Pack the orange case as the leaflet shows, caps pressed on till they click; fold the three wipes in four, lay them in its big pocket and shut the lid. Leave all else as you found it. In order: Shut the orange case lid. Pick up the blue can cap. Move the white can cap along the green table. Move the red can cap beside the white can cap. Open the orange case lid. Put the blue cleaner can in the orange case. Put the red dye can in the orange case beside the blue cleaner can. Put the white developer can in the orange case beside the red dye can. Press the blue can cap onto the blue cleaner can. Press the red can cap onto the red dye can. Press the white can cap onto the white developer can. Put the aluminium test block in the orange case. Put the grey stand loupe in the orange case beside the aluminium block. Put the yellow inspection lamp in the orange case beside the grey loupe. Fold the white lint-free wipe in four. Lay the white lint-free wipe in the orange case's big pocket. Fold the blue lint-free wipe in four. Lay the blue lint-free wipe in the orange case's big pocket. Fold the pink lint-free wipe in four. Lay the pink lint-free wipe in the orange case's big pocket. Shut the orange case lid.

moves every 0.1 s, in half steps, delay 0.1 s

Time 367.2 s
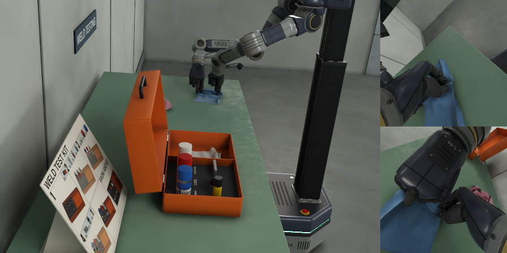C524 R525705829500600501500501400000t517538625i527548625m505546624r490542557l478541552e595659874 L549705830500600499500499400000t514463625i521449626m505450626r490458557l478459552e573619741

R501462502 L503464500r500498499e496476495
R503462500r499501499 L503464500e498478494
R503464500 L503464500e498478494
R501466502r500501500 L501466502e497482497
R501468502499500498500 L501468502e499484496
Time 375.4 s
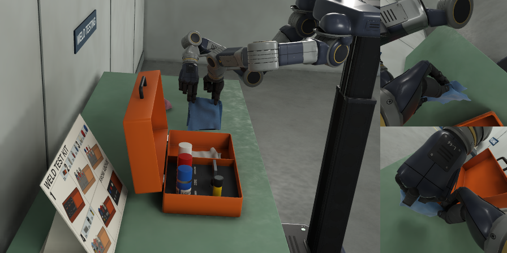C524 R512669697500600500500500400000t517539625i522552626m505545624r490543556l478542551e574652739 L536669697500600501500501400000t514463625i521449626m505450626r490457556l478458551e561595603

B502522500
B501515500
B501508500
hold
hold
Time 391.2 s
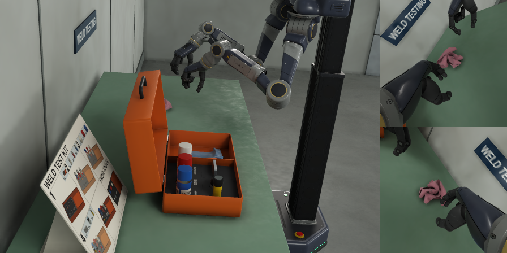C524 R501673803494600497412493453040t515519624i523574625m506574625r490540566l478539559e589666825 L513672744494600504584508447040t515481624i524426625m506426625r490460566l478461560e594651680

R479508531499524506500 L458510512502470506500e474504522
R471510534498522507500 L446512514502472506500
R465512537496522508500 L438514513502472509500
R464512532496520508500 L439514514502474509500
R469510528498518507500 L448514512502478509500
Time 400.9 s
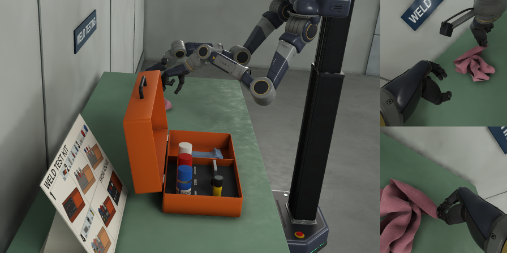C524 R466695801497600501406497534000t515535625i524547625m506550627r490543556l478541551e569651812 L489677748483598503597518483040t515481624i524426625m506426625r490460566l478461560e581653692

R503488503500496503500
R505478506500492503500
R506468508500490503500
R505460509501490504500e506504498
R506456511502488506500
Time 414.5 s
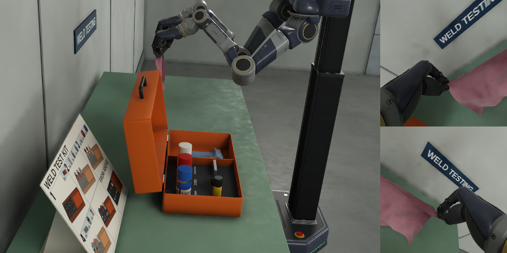C524 R475637808468595500405468500000t515535625i524547625m506550627r490543556l478541551e570653816 L475637750468595500595532500000t515460625i523453625m507452626r490457556l478458551e560635695

R508468501500500503500 L508468501500500503500
R506476501500500503500 L506478501500500503500
L504488502
hold
hold
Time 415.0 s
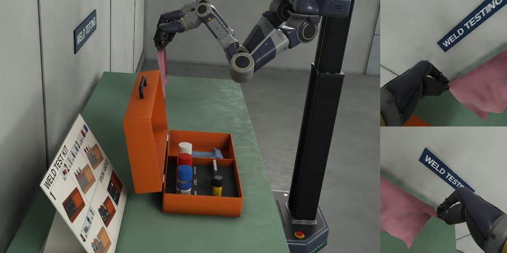C524 R476631808466594500406466500000t515535625i524547625m506550627r490543556l478541551e567651815 L476631750466594500594534500000t515460625i523453625m507452626r490457556l478458551e559632695

hold
hold
hold
hold
hold
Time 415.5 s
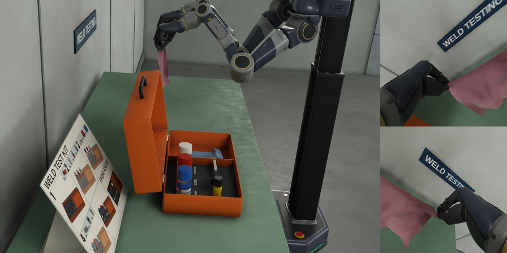C524 R476631808466594500406466500000t515535625i524547625m506550627r490543556l478541551e568651815 L476631750466594500594534500000t515460625i523453625m507452626r490457556l478458551e559632695

hold
hold
hold
hold
hold
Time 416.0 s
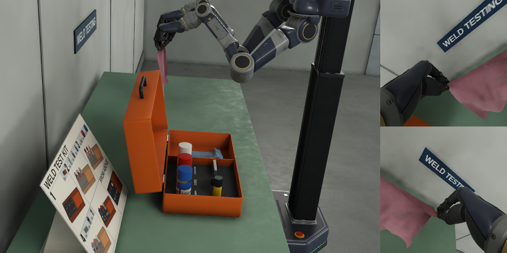C524 R476631808466594500406466500000t515535625i524547625m506550627r490543556l478541551e568651815 L476631750466594500594534500000t515460625i523453625m507452626r490457556l478458551e559632695

hold
hold
hold
hold
hold
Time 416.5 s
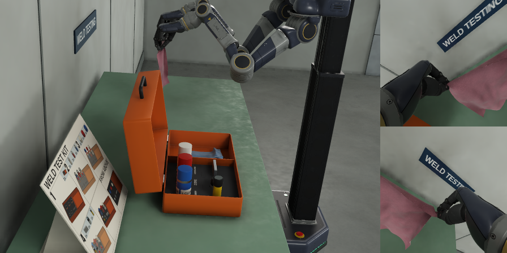C524 R476631808466594500406466500000t515535625i524547625m506550627r490543556l478541551e568651815 L476631750466594500594534500000t515460625i523453625m507452626r490457556l478458551e559632695

hold
hold
hold
hold
hold
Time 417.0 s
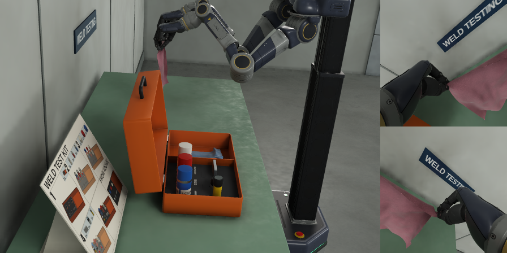C524 R476631808466594500406466500000t515535625i524547625m506550627r490543556l478541551e568651815 L476631750466594500594534500000t515460625i523453625m507452626r490457556l478458551e559632695

hold
hold
hold
hold
hold
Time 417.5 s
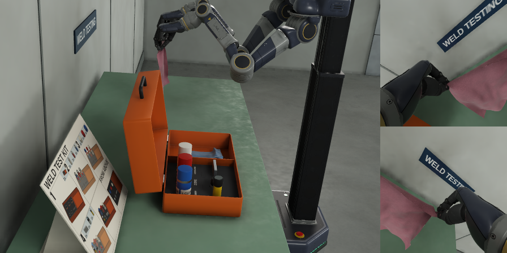C524 R476631808466594500406466500000t515535625i524547625m506550627r490543556l478541551e568651815 L476631750466594500594534500000t515460625i523453625m507452626r490457556l478458551e559632695

hold
hold
hold
hold
hold
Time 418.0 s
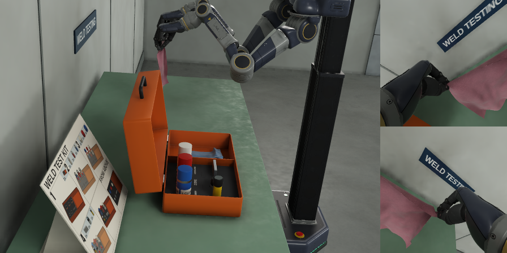C524 R476631808466594500406466500000t515535625i524547625m506550627r490543556l478541551e568651815 L476631750466594500594534500000t515460625i523453625m507452626r490457556l478458551e559632695

hold
hold
R517500502500500503500 L514498501e504500492
R531502500 L530498501500500503500e508506488
R547506500500502503500 L546496499500502503500e515514487
R555508501 L557498500e518518487
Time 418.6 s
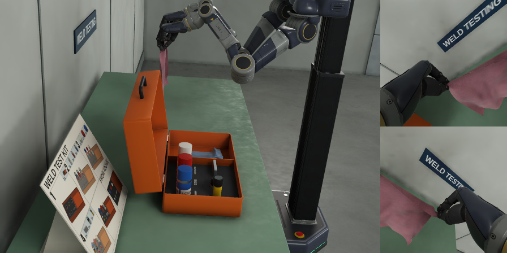C524 R480632808465594500406465500000t515535625i524547625m506550627r490543556l478541551e570653815 L480631750465594500594535500000t515460625i523453625m507452626r490457556l478458551e559632693

R558510501501502502500 L560498500500502503500e521518488
R557510500501502502500 L558498501500502503500e519518489
R557510500498502501500 L557498502501502502500e518516490
R558510501498502501500 L557500502501502502500
R558512501500502503500 L558502501500502503500
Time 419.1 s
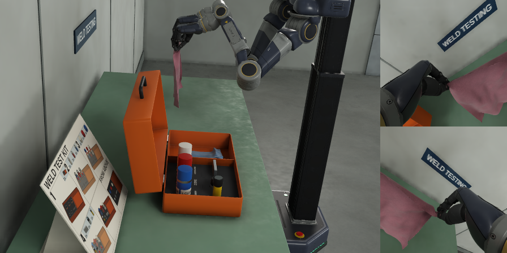C524 R495635807463593500407463502000t515535625i524547625m506550627r490543556l478541551e580660816 L495631750463593501593537498000t515460625i523453625m507452626r490457556l478458551e565637690

R557516500 L558506501
R557518500503500503500 L557508500500500503500
R555518501501500504500 L555510501500500503500
R552520501 L552514501500500503500e528518493
R548524502500500503500 L547518503500500503500
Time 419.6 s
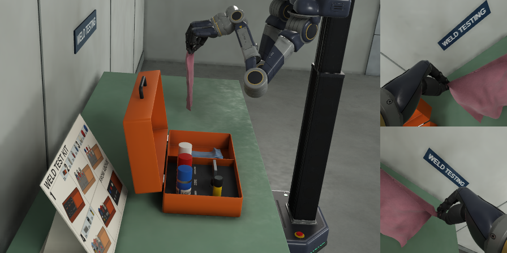C524 R510639807460591501409459503000t515535625i524547625m506550627r490543556l478541551e594667820 L510633750460591502591540497000t515460625i523453625m507453626r490457556l478458551e572644689

R537528501 L535524502
R524534501 L521530501
R504538502500500497500 L503536500499500498500
R487540500501500494500 L484538500499500496500
R473536502499500493500 L469536500499500493500
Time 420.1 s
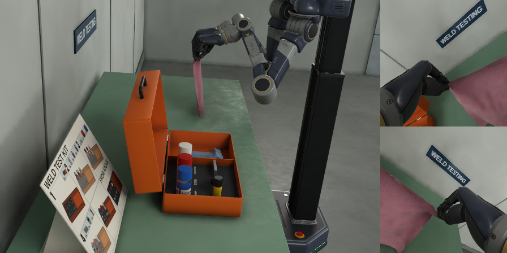C524 R516648807460592501408460503000t515535625i524547625m506550627r490543556l478541551e607671826 L516641750460591501591540497000t515460625i523453625m507453626r490457556l478458551e581650688

R464532501499500493500 L459532500499500493500e496496498
R462528501499500493500 L456530500499500493500e489492499
R460528502499500493500 L456530500501500492500e487492500
R462528501499500493500 L457532502502500493500e490496503
R464530501501500494500 L459534500501500494500
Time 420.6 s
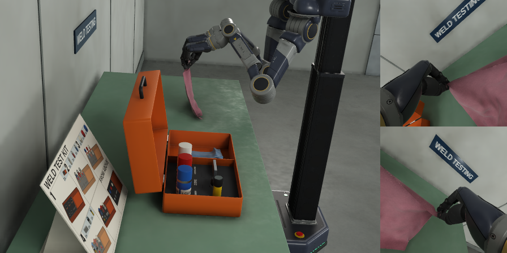C524 R506658807467594501406467503000t515535625i524547625m506550627r490543556l478541551e603670824 L504650750467594501594533497000t515460625i523453625m507452626r490457556l478458551e580650688

R467532501499500496500 L462536501499500496500
R467534501499500496500 L462536501499500496500
R469534500499500496500 L463538502499500496500
R470534501499500496500 L464540501500500497500
R470534501500500497500 L464542501500500497500
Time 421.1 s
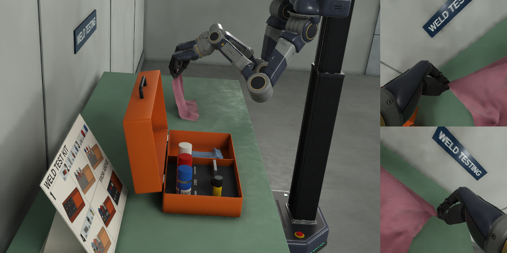C524 R496667807472596500404472503000t515535625i524547625m506550627r490543556l478541551e599669823 L493661750472596500596528497000t515460625i523453625m507452626r490457556l478458551e577649690

R470536501502500496500 L464542501501500494500e487494506
R469536500501500494500 L463540499e483490504
R467534501499500496500 L463538499500500497500
R470534501499500496500 L464540501499500496500
R470534501499500496500 L464540501499500496500
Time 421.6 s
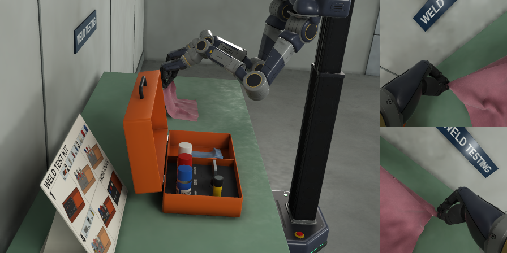C524 R487677807477597501403477503000t515535625i524547625m506550627r490543556l478541551e594668822 L482673750477597501597523497000t515460625i523452625m507452626r490457556l478458551e574648692

R469534500500500497500 L463540499502500496500
R469534500500500497500 L463538499502500496500
R470536501499500496500 L464540501499500496500
R470536501499500496500 L464540501499500496500
R470536501500500497500 L466542500500500497500
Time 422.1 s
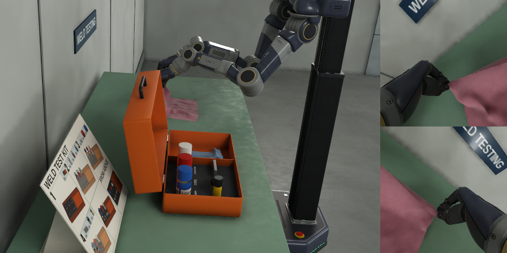C524 R478688807482598500402482503000t515535625i524547625m506550627r490543556l478541551e588665821 L472685750482598500598518497000t515460625i523452625m507452626r490457556l478458551e568646697

R472536500500502497500 L467542501500500497500
R472536500500502497500 L470544501500500497500
R473538502500500497500 L472542500500500497500e475484526
R477534501500500497500 L474540500
R479528499 L477534501500500500500
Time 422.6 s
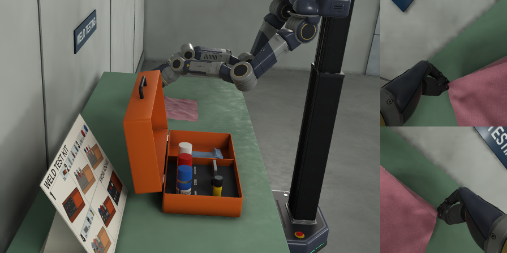C524 R469699807486599501401486504000t515535625i524547625m506550627r490543556l478541551e580661820 L462698750485599501599515497000t515460625i523452625m507452626r490457556l478458551e561642705

R484522500499500498500 L484524500
R491514502 L492516499500500500500
R498506501 L497508500
hold
hold
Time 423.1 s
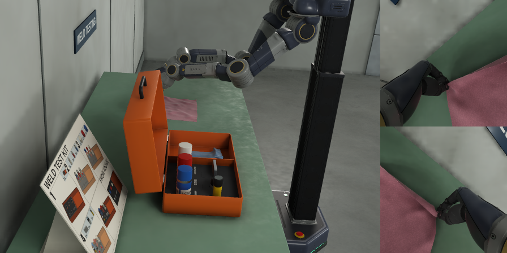C524 R466703807486599500401486504000t515535625i524547625m506550627r490543556l478541551e577659820 L459703750486599501599514496000t515460625i523452625m507452626r490457556l478458551e560642709

hold
R498498501t504533486i495487494m498484490
R496498501t502521491i498497498m499494494r500499502l500499501 L500498500t502481492i499503499m499503496r500501502l500501501
R494496502t500497498i501516502m500516500r500497504l501499503 Lt500507498i502484502m500483500r500501504l501501503
R494498502t500481499i501529501m500524499r500499506l501498507 L500496500t499525500i503470501m500472501r500503507l501503506
R493498501t500475500i501529500m500529500r500499505l501499505 L500496500t499530500i501471499m499470500r500502508l501502507
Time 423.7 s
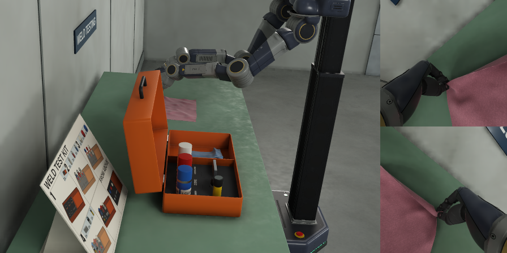C524 R465703808486599500401486504000t515536624i524550626m506552625r490542558l478541552e576658820 L459703750486599501599514496000t516459624i524448626m507449625r490458558l478459552e559641709

R493496501t500479501i499518499 L499496498t499523500i499480498m499480499
R494496502t500491500i498510499m500509499r500500502l500500502 Lt500509499i498492499m500492499r500500502
R493498504t500498500i499504500r500500502 L500496500500500503500r500500501l500500501
R491498502r500500502l500500502 L500496500r500500501l500500501
R493496501r500500502 L500498500
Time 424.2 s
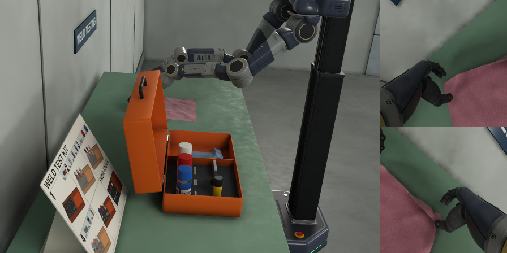C524 R463703808486599500401486504053t515513624i524580625m506581625r490541564l479539558e574657820 L458702750485599501599515496052t515487624i524420625m506419625r490460565l479461559e559641709

R494496502l500500501 L499498498
R495500504r500499501
R497498503r500499501
R498496501 L501496502
hold
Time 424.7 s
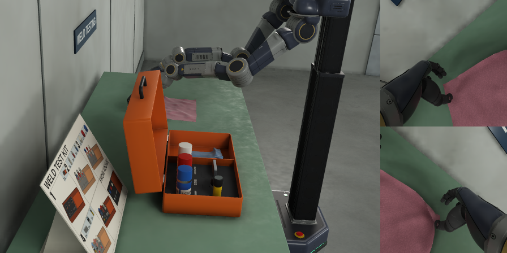C524 R461703808486599500401486504053t515513625i524581626m506581625r490540566l478539559e571655820 L457702749485599501599515497052t515487624i523420625m507420626r490460566l479461560e559641709

L503498500
hold
hold
R503488500 L504486499
R504474502 L507472496
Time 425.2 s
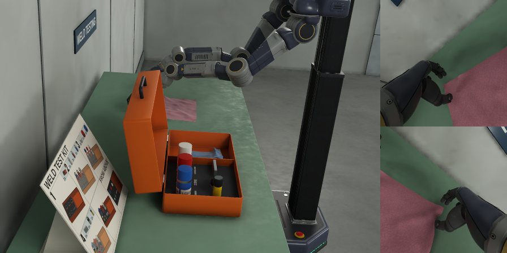C524 R460702808486599500401486504053t515513625i524581626m506581625r490540566l478539559e571655820 L457702749485599501599515497052t515487624i523420625m507420626r490460566l479461560e559641709

R508462501 L512460495
R514456501 L517456496
R523458499500500497500 L526460497500500497500
R532466497501500494500 L534468497499502493500e506496476
R541474497499502493500 L541474500499502493500e508498475
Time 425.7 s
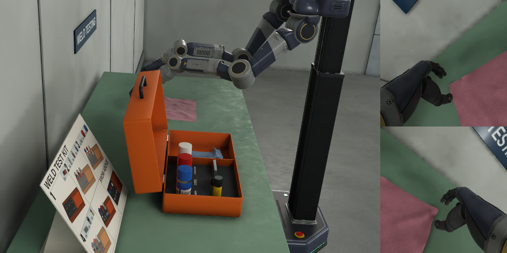C524 R463693809487599500401487504053t515513625i524581626m506581625r490540566l478539559e573656819 L460693748485599501599515497052t515487624i523420625m507420626r490460566l479461560e561641704

R546478496499502493500 L546480499499502493500
R549486496499502493500 L551486499500500490500
R550490495499500493500 L551490499500500490500
R553494495501500492500 L551496499500502490500
R553498495501500492500 L550500500500502490500
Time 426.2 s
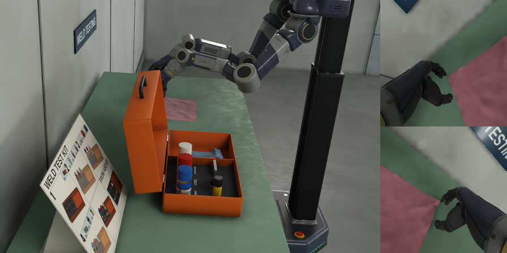C524 R477688807494600500400494505053t515513625i524581626m506581625r490540566l478539559e581662819 L474688748493600500600507495052t515487624i523420625m507420626r490460566l479461560e567644697

R549502496499500493500 L545502501499500493500
R540502495499500493500 L540500501501500494500e512506490
R532502497 L533500502501500494500
R523502499499500496500 L521502501499500496500
L511500501
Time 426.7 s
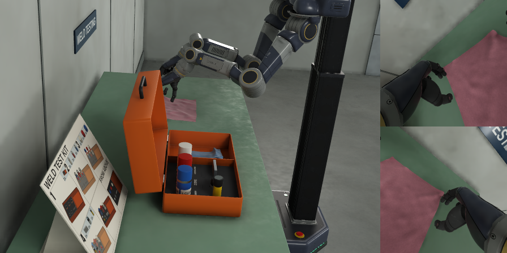C524 R487689806499600500400499505053t515513625i524581626m506581625r490540566l478539559e586664820 L484688748499600500600501495052t515487624i523420625m507420626r490460566l479461560e570646694

hold
hold
R502506499 L503506500
R503514497 L504514502
R502522496 L504522502
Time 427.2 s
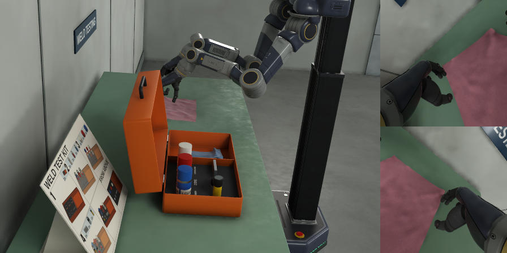C524 R488689806500600499400500505053t515513625i524581626m506581625r490540566l478539559e587664820 L486689748500600500600500495052t515487624i523420625m507420626r490460566l479461560e571647694

R502526496 L504526502
R502528496 L506530501
R501528494500500500500 L506530501
R500528497 L504528502
R502528499 L501528502500500500500
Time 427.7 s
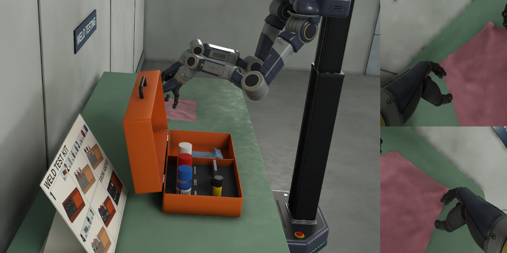C524 R488697804501600500400501505053t515513625i524581626m506581625r490540566l478539559e588665820 L486697748500600500600500495052t515487624i523420625m507420626r490460566l479461560e573649695

R502528499 L503528500
R502530499 L504528502e500502503
R503526500 L503526500
R504522502 L502520499
R501516502 L503516500
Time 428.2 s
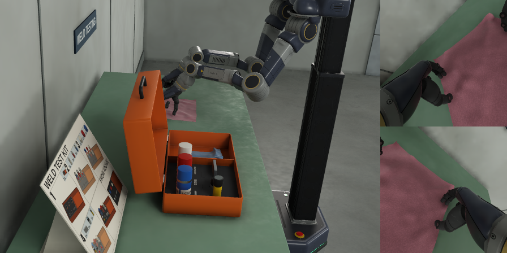C524 R488705804501600500400501505053t515513625i524581626m506581625r490540566l478539559e590666821 L487705748501600500600499495052t515487624i523420625m507420626r490460566l479461560e575651697

R501510502 L501510502
R501504502 L501504502
hold
hold
Rt500504500i500495500m500496501 Lt500496500i500504500m500504500
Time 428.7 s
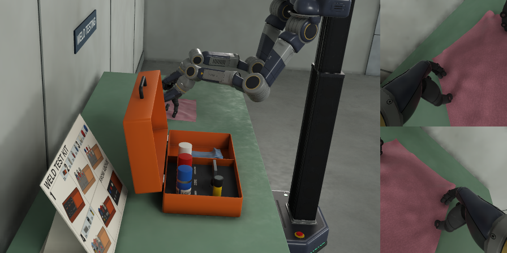C524 R488707804500600500400500505053t515513625i524580626m506581625r490540566l478539559e590666821 L487707748500600500600500495052t515487624i523420625m507420625r490460566l479461560e575652697

Rt500505500 Lt500495500i500505500m500505500
Ri500494500m500495501
Rt500505500i500494500m500495500 Lt500496500i500505500m500505500
Rt500504500i500493500m500495500 Lt500496500i500505500m500505500
Rt500504500i500493500m500495500 Li500505500
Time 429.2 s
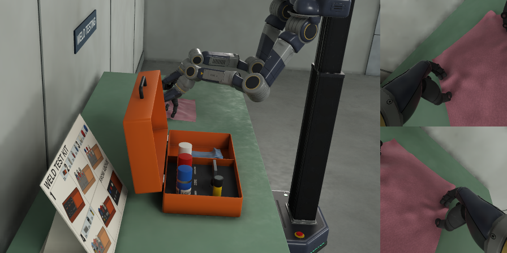C524 R488707804500600500400500505040t515518625i524572626m506574625r490540566l478539559e590666821 L486707748500600500600500495040t515481624i523426625m507427625r490460566l479461560e575652697

Rt500505500i500493500m500495500 Lt500497500i500505500m500504500
Rt500505500i500493500m500495500 Lt500497500i500505500m500504500
Rt500505500i500493500m500495500 Lt500496500i500505500m500504500
Rt500505500i500493500m500495500 Li500505500m500504500
Rt500506500i500493500m500495500 Lt500496500i500505500m500504500
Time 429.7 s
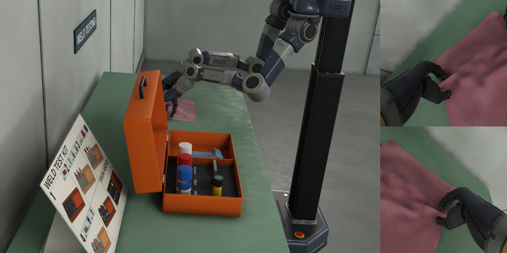C524 R488707804500600499400500505027t515523625i524563626m506567625r490540566l478539559e590666821 L486707748500600500600500495030t515477624i524432625m507433625r490460566l479461560e575652697

Rt500506500i500493500m500495500 Lt500496500i500505500m500504500
Rt500506500i500493499m500495500 Lt500496500i500505500m500504500
Rt500506500i500493499m500495500 Lt500496500i500505500m500504500
Rt500506500i500493500m500495500 Lt500496500i500505500m500504500
Rt500507500i500495500m500495500 Lt500496500i500505500m500504500
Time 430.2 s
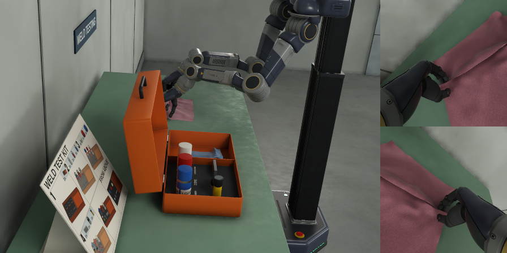C524 R488707804500600499400500505011t515531625i524553625m506559625r490540566l478539559e590666821 L486707748500600500600500495018t515472624i524439625m507439625r490460566l479461560e575652697

Rt500507499i499495499m500495500 Lt500496500i500505500m500504500
Rt500507500m500495500 Lt500496500i500505500m500504500
Rt500507500m500495500 Lt500496500i500505500m500504500
Rt500502499m500494499 Lt500496500i500505500m500504500
Rm500494499 Lt500495500i500505500m500504500
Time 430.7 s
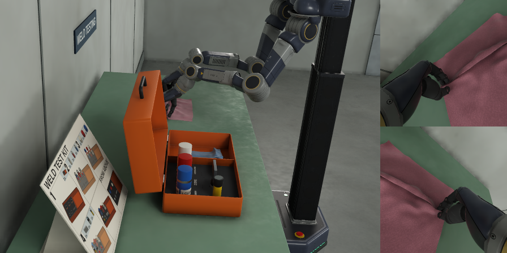C524 R488707804500600499400500505001t515536626i524549625m506553626r490540566l478539559e590666821 L487707748500600500600500495006t515466624i524446626m507445625r490460566l479461560e575652697

Rt501510497m500497498 Lt500495500i500505499m500505500
Rt502521494i498494497m499494496r500500498l501500499 Lt500495500i500505499m500505500
Rt503530489i496490495m499491494r500500497l501500497 Lt500494500m500505500
Rt503532487i496487494m498488493 Lt500494498i499503499m499502499
Rr500500497 Lt501483494i497509497m499507496r500500498l500500498
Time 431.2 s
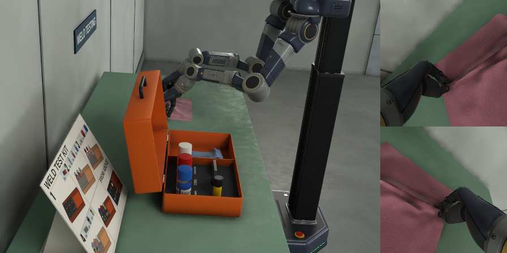C524 R488707804500600500400500505000t515538625i523551626m507552625r490540564l479539557e590666821 L486707748500600500600500495000t515464626i525450626m507450626r490460566l479461560e575651697

Rt503530487r500500497l501501498 Lt502473489i495514494m498512493r500500497l501500497
Ri493489495l501501498 Lt503470487i495515493m498514492
Rm503491495r500500497l500501498 Li494514494r500500497l501499497
Rl500500498 Lm496513493r500500497
Ri496486494r500501497l500500498 Li499516493l500500498
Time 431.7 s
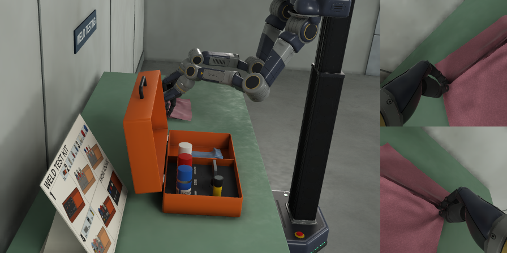C524 R488707804500600499400500505000t514542624i524551626m503549624r490540560l479540554e590666821 L487707749500600500600500495000t514463625i520449626m508451625r490460562l479460556e574652697

Rl500501498 Lr500500497l500500498
Rr500501498l500501498 Ll500500498
Ri493487494r500501498 Li495513494r500499497l500499498
R503500500i492488495m501489494l500501499 L502500499l500499498
R503494500r500501499 L502494499r500499498
R501486502i494486494r499501499 L502484499
